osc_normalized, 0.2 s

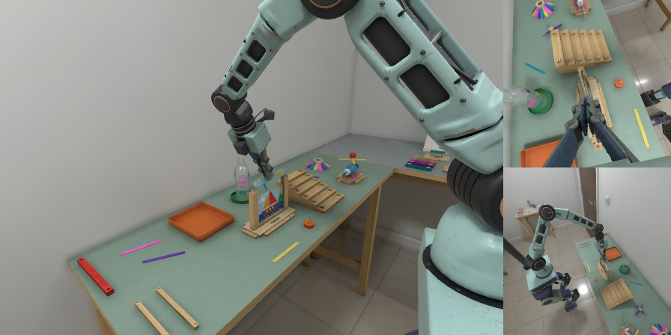R 507 -215 175, -11 -48 -87, -98 21 0, 0. Base. Camera 161 460 476, 48 -81 -35, -87 -50 -4

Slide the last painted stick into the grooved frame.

[0.006, 0.001, -0.063, 0.014, 0.000, -0.014, 1.00, 0.000, 0.000, 0.000]
